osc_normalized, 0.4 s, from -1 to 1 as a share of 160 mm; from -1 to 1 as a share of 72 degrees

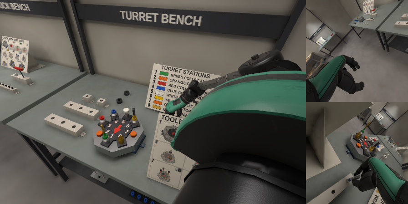R 328 -574 104, 0 0 -100, 71 71 0, 1, tips 15 34 124, 16 56 125, 6 44 72, -10 40 64, -21 39 58. L 455 406 448, -1 0 -100, -100 -1 1, 43, tips 15 -17 125, 24 -76 125, 6 -76 125, -10 -41 66, -22 -39 59. Base. Head -51 38. Camera 56 -67 678, 49 -61 -62, -78 -63 0

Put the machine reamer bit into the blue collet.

[0.015, 0.025, 0.239, 0.000, 0.000, -0.006, 1.00, 0.001, 0.007, -0.004, 0.001, 0.007, 0.003, 0.000, 0.002, -0.018, 0.000, 0.000, -0.010, 0.006, 0.007, -0.020, 0.000, 0.000, 0.000, 0.000, 0.000, 0.000, 0.10, 0.000, 0.000, 0.000, 0.000, 0.000, 0.000, 0.000, 0.000, 0.000, 0.000, 0.000, 0.000, 0.000, 0.000, 0.000, 0.000, 0.000, 0.000, 0.000, 0.000]
